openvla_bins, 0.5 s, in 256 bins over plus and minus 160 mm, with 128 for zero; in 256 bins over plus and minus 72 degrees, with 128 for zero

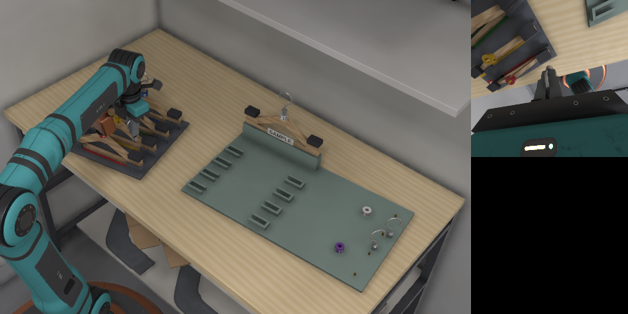R -292 -77 1788, -2 72 69, 70 51 -50, 3. Camera 1376, 3 -72 -69

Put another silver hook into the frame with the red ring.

66 99 156 128 102 103 0
